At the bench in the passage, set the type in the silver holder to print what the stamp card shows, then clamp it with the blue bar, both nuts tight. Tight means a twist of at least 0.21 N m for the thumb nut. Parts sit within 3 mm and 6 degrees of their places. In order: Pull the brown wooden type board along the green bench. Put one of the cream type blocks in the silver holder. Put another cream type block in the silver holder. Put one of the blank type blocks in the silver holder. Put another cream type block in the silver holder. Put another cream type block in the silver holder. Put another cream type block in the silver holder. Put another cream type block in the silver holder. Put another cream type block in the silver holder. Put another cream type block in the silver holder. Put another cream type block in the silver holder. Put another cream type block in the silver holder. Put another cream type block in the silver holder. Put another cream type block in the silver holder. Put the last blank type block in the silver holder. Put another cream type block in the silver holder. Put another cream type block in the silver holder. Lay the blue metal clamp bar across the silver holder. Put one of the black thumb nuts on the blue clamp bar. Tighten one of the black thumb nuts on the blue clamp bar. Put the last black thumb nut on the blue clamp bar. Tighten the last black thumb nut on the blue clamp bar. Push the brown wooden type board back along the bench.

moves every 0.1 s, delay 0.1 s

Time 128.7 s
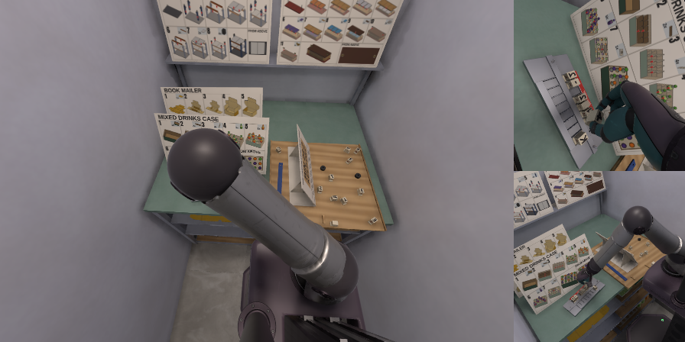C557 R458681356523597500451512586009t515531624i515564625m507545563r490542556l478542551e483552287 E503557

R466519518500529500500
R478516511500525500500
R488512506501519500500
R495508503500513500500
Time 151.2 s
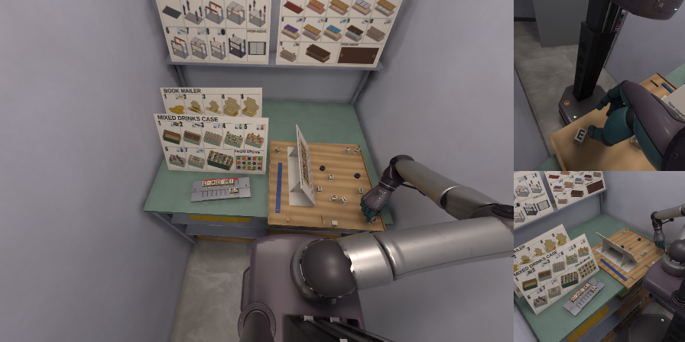C557 R622688317517594471416498446020t515523624i515571626m506543574r490540566l478539559e622593277 E503557

R517506502500502499500
R508503501500501499500
hold
hold
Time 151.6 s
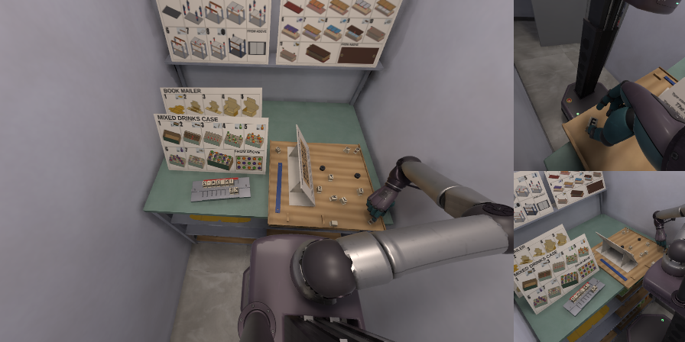C557 R628690318517594470414499448020t515523624i515571626m506543574r490540566l478539559e623596279 E503557

hold
R499499499
hold
hold
R498499499
R497499499
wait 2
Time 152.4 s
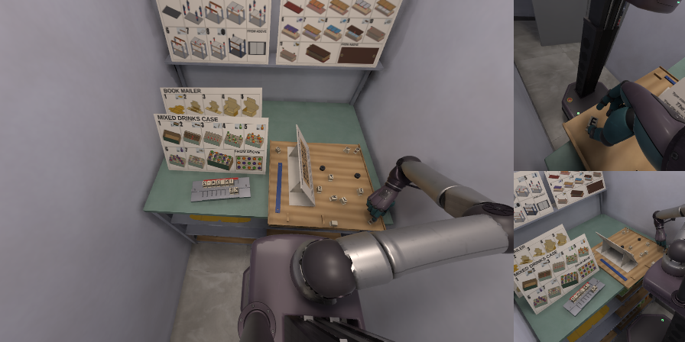C557 R628690318518594470414500448020t515523624i515571626m506543574r490540566l478539559e623596279 E503557

hold
R499508500500501500500
R499517500e502514502
R498523500e502517503
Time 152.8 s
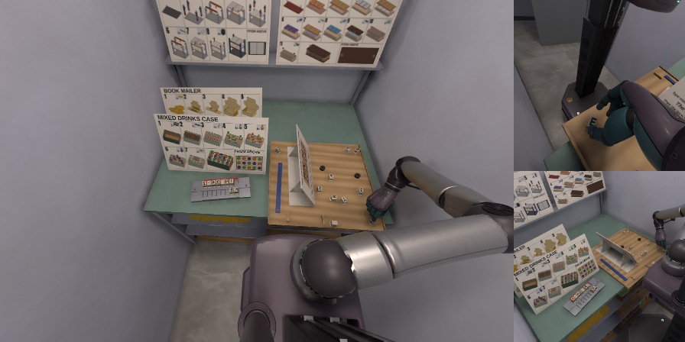C557 R628692318517594470414500449020t515523624i515571626m506543574r490540566l478539559e623596279 E503557

R498523500e502518503
R499518499
R499513499
R499507499
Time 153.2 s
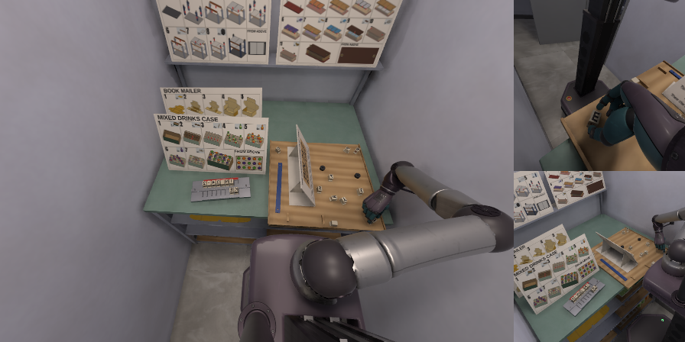C557 R628699318517594470414499449020t515523624i515571626m506543574r490540566l478539559e623602280 E503557

hold
hold
hold
Rt500510500i500494500
hold
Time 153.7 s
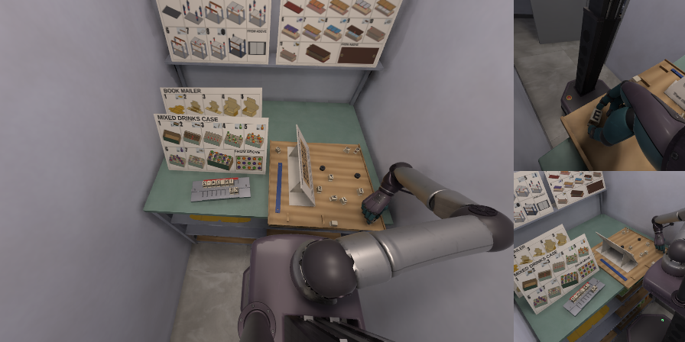C557 R628701318517594470414500449019t515523624i515571626m506543574r490540566l478539559e623604281 E503557

Rt500505500i500494500
Rt500499500i500496500
Rt501505498i501491498m500500499r500500499
Rt502514496i502486496m500500497r500500497l501500497
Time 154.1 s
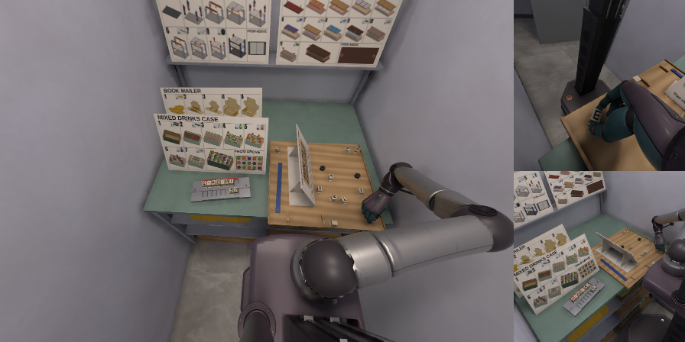C557 R628701318517594470414500449011t515529625i515565626m506543574r490540566l478539559e623603281 E503557

Rt502520493i502482493
Ri502483494m500500497r500500497
R499497499t502520494i503483494m500500497r500500497l501500498
R499493499i503482494m500500497l500500498
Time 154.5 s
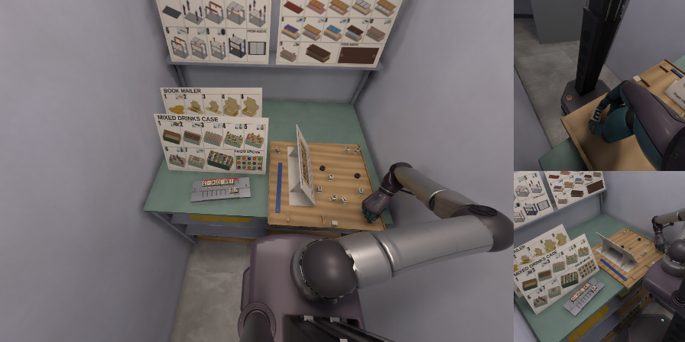C557 R628701318517594470414500449008t515531624i515564625m506544571r490540562l479539556e623603281 E503557

R499487499m500500497r500500497l500500498
R499480499t501519494m500500497r500500497l500500498
R499476499
R499475499t501518494m500500497r499501498l500501498
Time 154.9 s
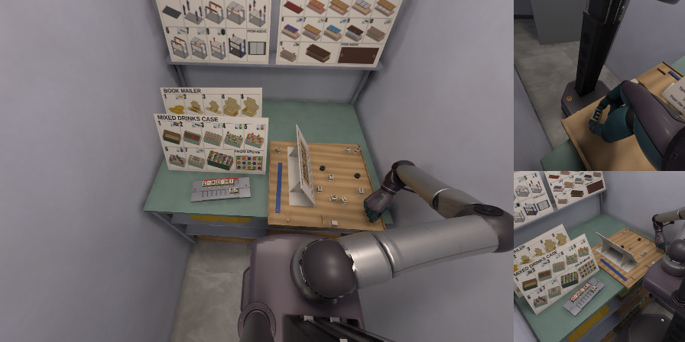C557 R628696318517594470414500449008t515531624i515564625m506544567r491540559l479539554e623601280 E503557

R499481499
hold
Rt502519494m500501498r500501499l500501499
hold
